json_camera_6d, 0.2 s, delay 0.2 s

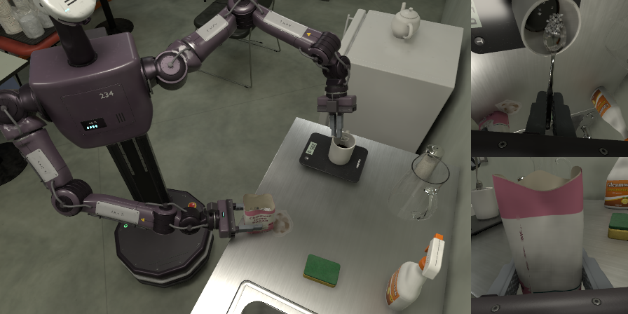R 66 187 1064, 99 -3 14, 11 78 -62, 61. L 327 -75 1096, 9 95 30, 81 10 -58, 7. Camera 1009, -4 -62 -78
{"right": {"position": [0.066, 0.187, 1.064], "rotation": [0.087, -0.628, -0.773, 0.111, 0.778, -0.619], "gripper": 0.061}, "left": {"position": [0.327, -0.075, 1.096], "rotation": [0.584, -0.293, 0.757, 0.806, 0.102, -0.583], "gripper": 0.007}}

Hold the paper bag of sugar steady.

{"right": {"position": [0.066, 0.188, 1.064], "rotation": [0.088, -0.625, -0.776, 0.108, 0.780, -0.616], "gripper": 0.054}, "left": {"position": [0.338, -0.083, 1.093], "rotation": [0.413, -0.157, 0.897, 0.899, -0.085, -0.429], "gripper": 0.000}}
